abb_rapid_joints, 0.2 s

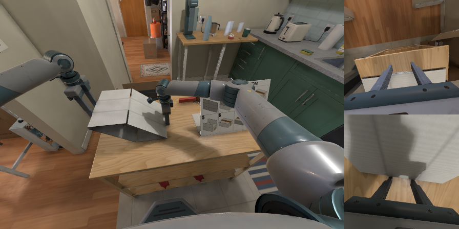R joints 76 16 -93 81 77 -83 -24, 648 -49 12, 0 -4 -100, 100 0 0, 65. L joints 84 50 -80 92 87 -95 -48, 648 350 171, 0 -2 -100, 100 1 0, 65. Torso joints 736. Base. Head -8 48. Camera 134 -9 639, 66 -10 -75, -14 -99 0
T_ROB_R: MoveAbsJ [76.4,16.4,-93.0,80.8,77.0,-83.3,-24.1], vmax, fine, tool0;
T_ROB_R: g_MoveTo 64.9;
T_ROB_L: MoveAbsJ [83.6,50.1,-79.8,91.6,86.6,-94.7,-48.3], vmax, fine, tool0;
T_ROB_L: g_MoveTo 64.8;
Set_torso [735.8];
Set_base [0.0,0.0,0.0];
Set_head [-8.1,48.0];

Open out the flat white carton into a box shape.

T_ROB_R: MoveAbsJ [76.3,16.3,-93.0,80.6,76.9,-83.2,-24.1], vmax, fine, tool0;
T_ROB_L: MoveAbsJ [83.6,50.0,-79.8,91.4,86.7,-94.7,-48.7], vmax, fine, tool0;
Set_base [0.1,0.1,0.0];
Set_head [-7.9,48.0];
